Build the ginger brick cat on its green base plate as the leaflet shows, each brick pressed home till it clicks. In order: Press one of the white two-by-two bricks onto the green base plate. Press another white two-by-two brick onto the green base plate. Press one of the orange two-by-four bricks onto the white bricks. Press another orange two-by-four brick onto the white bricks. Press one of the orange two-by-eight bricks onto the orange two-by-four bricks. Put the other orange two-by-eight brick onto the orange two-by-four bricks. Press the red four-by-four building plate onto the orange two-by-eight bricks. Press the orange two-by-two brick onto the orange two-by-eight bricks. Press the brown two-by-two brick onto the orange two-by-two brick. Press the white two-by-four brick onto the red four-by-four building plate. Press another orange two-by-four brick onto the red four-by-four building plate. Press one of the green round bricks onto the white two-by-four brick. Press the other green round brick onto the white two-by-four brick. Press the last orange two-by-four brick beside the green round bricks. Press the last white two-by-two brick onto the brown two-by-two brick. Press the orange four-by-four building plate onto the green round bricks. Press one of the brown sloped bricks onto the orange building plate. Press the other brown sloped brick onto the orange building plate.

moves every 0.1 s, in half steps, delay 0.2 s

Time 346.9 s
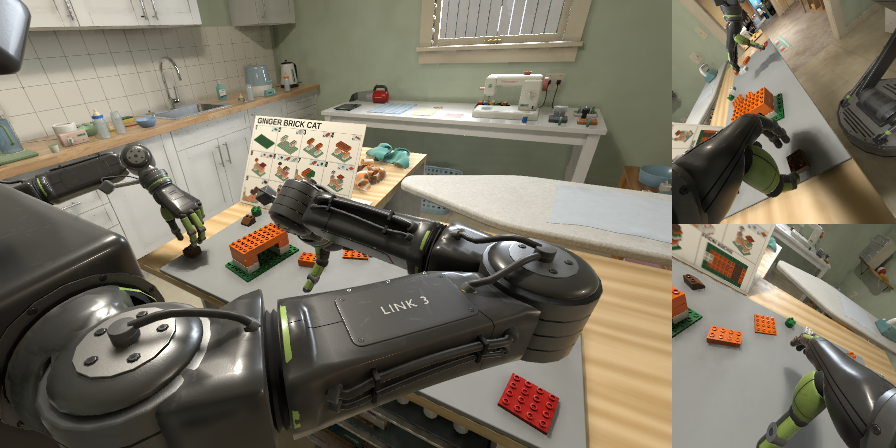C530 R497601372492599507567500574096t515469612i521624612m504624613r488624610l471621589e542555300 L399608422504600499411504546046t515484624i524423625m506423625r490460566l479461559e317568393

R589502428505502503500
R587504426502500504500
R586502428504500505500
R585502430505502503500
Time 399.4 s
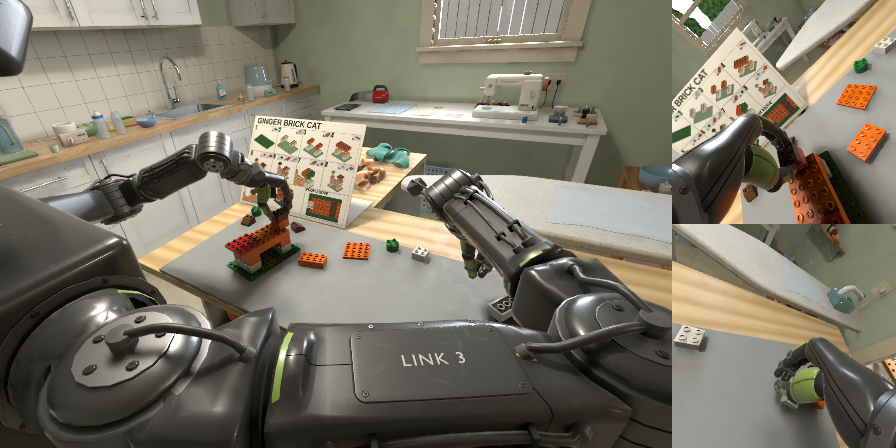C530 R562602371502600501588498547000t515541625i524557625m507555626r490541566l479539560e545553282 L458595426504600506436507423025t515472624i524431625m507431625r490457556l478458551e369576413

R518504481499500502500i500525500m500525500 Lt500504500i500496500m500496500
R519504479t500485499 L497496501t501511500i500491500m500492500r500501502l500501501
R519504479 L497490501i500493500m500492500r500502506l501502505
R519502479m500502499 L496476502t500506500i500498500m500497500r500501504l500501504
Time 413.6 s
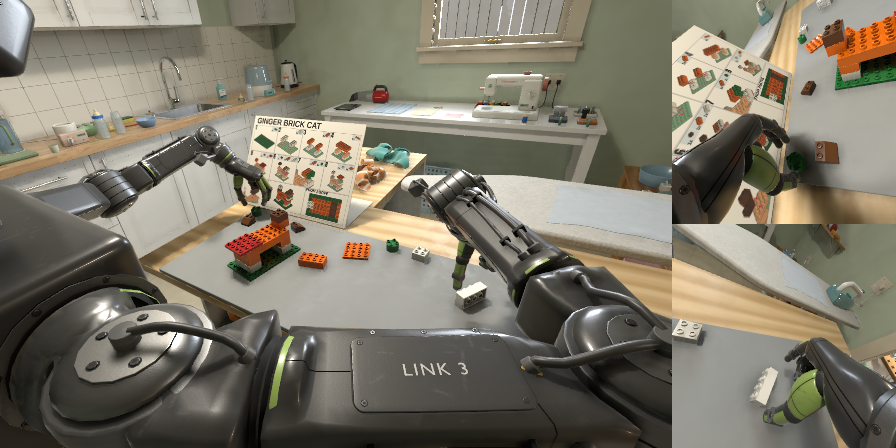C530 R561602368500600500589499546055t515499624i515594626m506544574r490540566l478539560e545554279 L430608473504600499400504503045t515483625i524423625m507423625r490460566l479461560e366572414

R498498499494500498500t500503500i500497500
R497498501489500495500t500509501i500491501m500500498r500500498l501501498
R498500506481500489500t500504500i500496500m500499500r500500499l501500500
R499500509473500486500t500498500i500502500m500500501r501500500
R499498509468500483500m500500501r500500501
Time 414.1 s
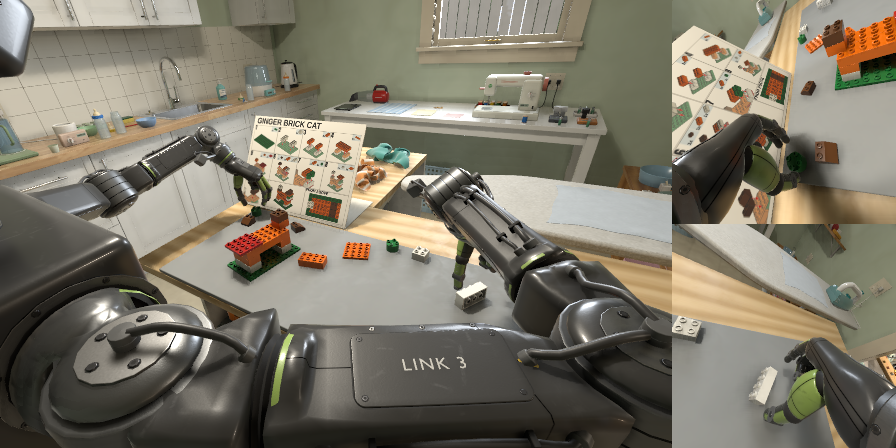C530 R561602368502600496589500546050t515502625i515591626m506544574r490540566l478539560e545553281 L430608473504600499400504503045t515483625i524423625m507423625r490460566l479461560e366571414

R497498508466500482500
R497500508466500482500
R498500506466500482500
R498500506468500483500e484492559
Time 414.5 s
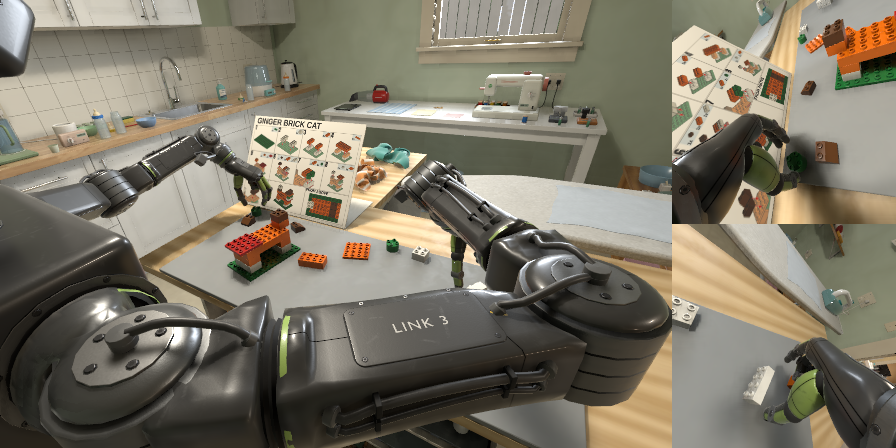C530 R562602369514595473589500546052t515501625i515593626m506544574r490540566l479539560e544552294 L430608473504600499400504503045t515483625i524423625m507423625r490460566l479461560e366571414

R498502506468500483500
R499504504468500483500
R498508503468498483500
R498506503470498484500
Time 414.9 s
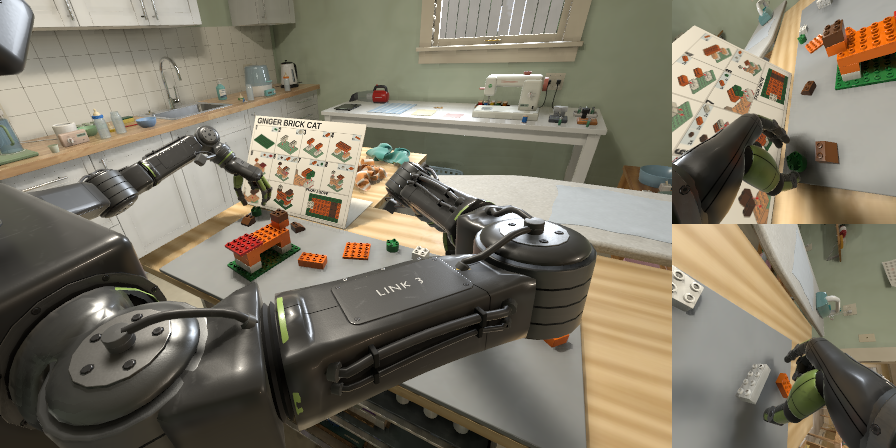C530 R562602370525583450589500546053t515500625i515593626m506544574r490540566l479539560e540551307 L430608473504600499400504503045t515483625i524423625m507423625r490460566l479461560e366571414

R499506502476500486500
R497510501486500493500
R498514499495500497500
R501512498
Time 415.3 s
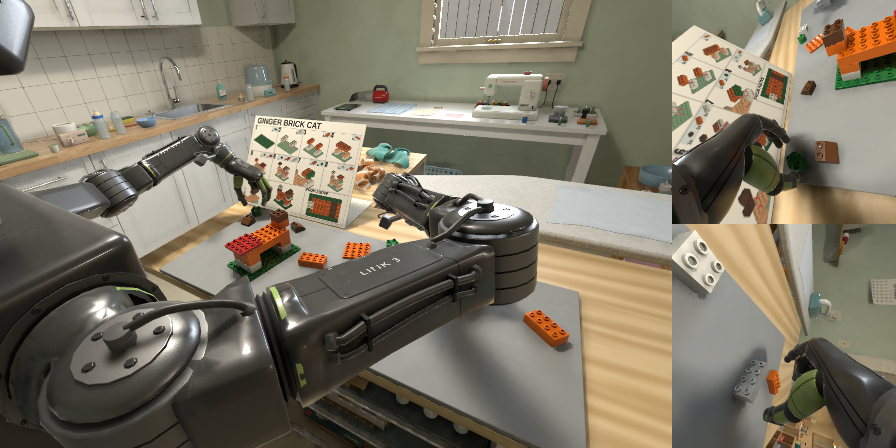C530 R562604371534566434589500546053t515500625i515593626m506544574r490540566l479539560e536552318 L430608473504600499400504503045t515483625i524423625m507423625r490460566l479461560e366571414

hold
R499500497
hold
hold
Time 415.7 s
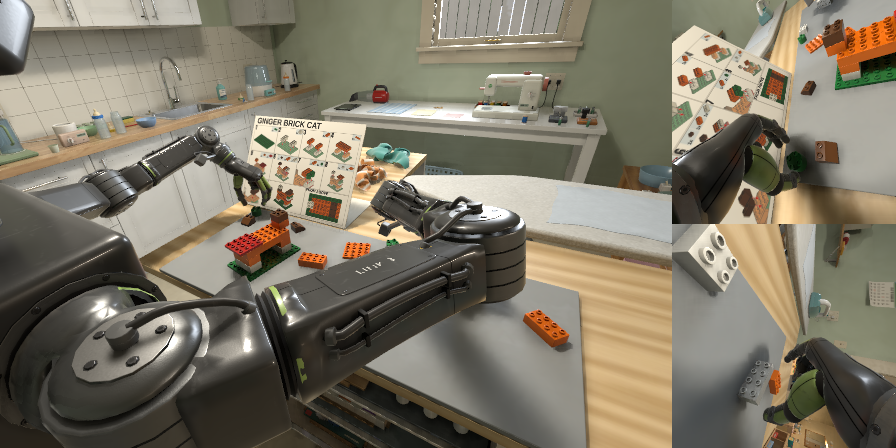C530 R562606371535564432589500546053t515500625i515593626m506544574r490540566l479539560e535554319 L430608473504600499400504503045t515483625i524423625m507423625r490460566l479461560e366571414

R495514497
R491530496e495510507
R491534496
R491526496
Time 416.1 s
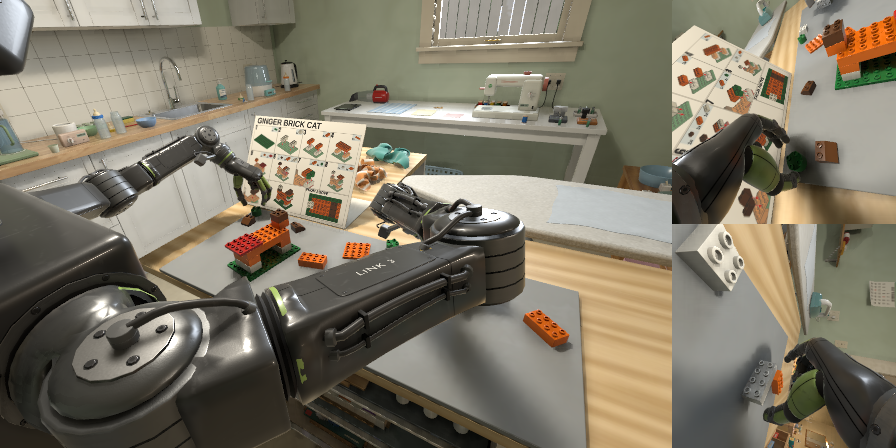C530 R562609370535564432589500546053t515500625i515593626m506544574r490540566l479539560e535554319 L430608473504600499400504503045t515483625i524423625m507423625r490460566l479461560e366571414

R493520495
R497510498
hold
R499500497
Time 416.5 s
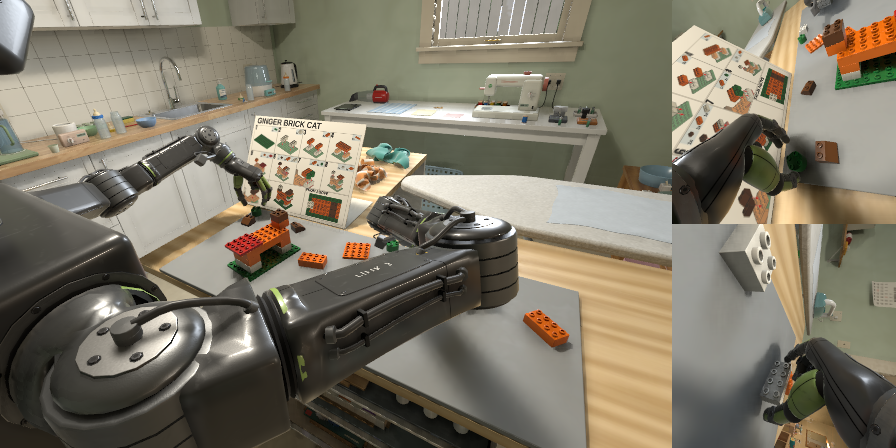C530 R560614370535564432589500546053t515500625i515593626m506544574r490540566l479539560e534557320 L430608473504600499400504503045t515483625i524423625m507423625r490460566l479461560e366571414

Rt500504500i500496500
Rt500510500i500490500
Rt500510500i500490500
Rt500503500i500497500l500500499
Rt500498500
